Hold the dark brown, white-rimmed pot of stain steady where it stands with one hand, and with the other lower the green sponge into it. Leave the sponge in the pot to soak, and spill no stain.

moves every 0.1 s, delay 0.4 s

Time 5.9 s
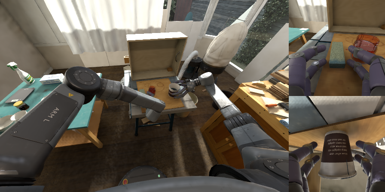C546 R572654411419558509489500401106t522437676i522562676m478562676r478438676e614604301 L504658400475531592597500526060t522540676i522460676m478460676r478540676e450560317

hold
hold
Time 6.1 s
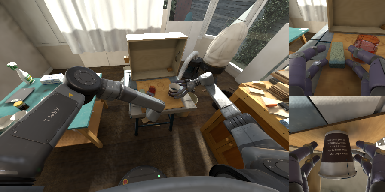C546 R572654411419558509489500401106t522437676i522562676m478562676r478438676e614604301 L504658400475531592597500526060t522540676i522460676m478467676r478533676e450560317

hold
hold
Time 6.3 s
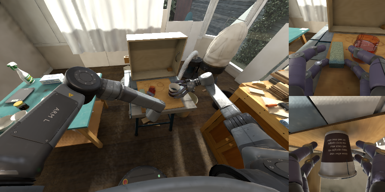C546 R572654411419557509489500401106t522437676i522562676m478562676r478438676e614604301 L504658400475531592597500526060t522540676i522460676m478470677r478530677e450560317

hold
Rt500511500i500492500m500492500r500508500 L500486500500500499500e498487501
Rt500515500i500489500m500489500r500511500 L501473500499499498500
Ri500489500m500489500r500511500 L501466501496495493500
Rt500505500i500489500m500489500r500511500 L502466502494492488500
Ri500488500m500488500r500512500 L501467504493491486500
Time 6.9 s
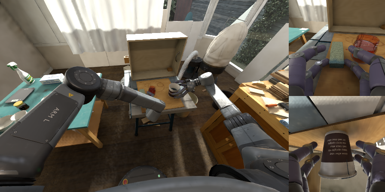C546 R572654411419557509489500401106t522437676i522562676m478562676r478438676e614604301 L504658400475531592597500526060t522540676i522460676m478470677r478530677e450560317

Rt500504500i500488500m500488500r500512500 L502471503493490485500
Rt500511500i500495500m500501500r500499500 L504473503493490485500
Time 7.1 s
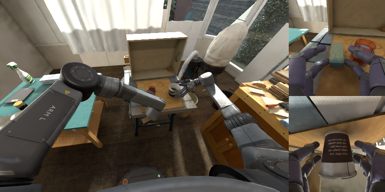C546 R572654411419557509489500401091t522446676i522556676m478556676r478444676e614604300 L504652400475532592596499526060t522540676i522460676m478470677r478530677e449555317

Rt500501500i500497499m500497499r500504499 L505474503493491486500
Rt500501500i500494499m500493499r500509499 L506476503493491486500
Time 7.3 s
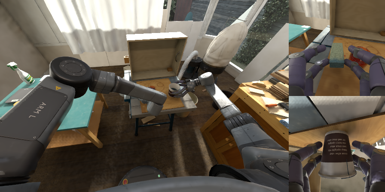C546 R572654411419557509489500401081t522451676i522552676m478552676r478448676e614604301 L504647400474536590595494530060t522540676i522460676m478470677r478530677e445550317

Ri500492499m500490499r500509499 L507478503493490485500
Rt500502499i500493499m500493499 L508479503492490485500
